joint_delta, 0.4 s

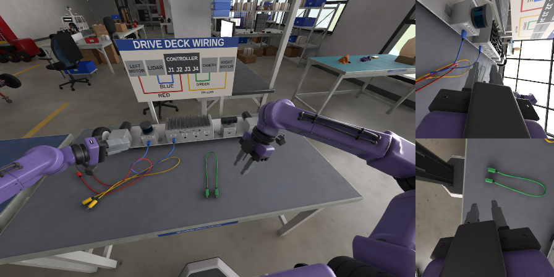R joints 115 67 78 120 -27 -99 -24, 398 -178 970, -12 36 -92, 96 29 -1, 31. L joints 135 78 39 109 -20 -30 16, 572 256 978, 59 -71 -38, -1 -48 88, 27. Torso joints 657. Base. Camera 131 -13 1378, 72 -12 -68, -16 -99 0

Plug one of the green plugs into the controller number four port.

R375332526358591424189500 L622495421528358470643500 B500500500
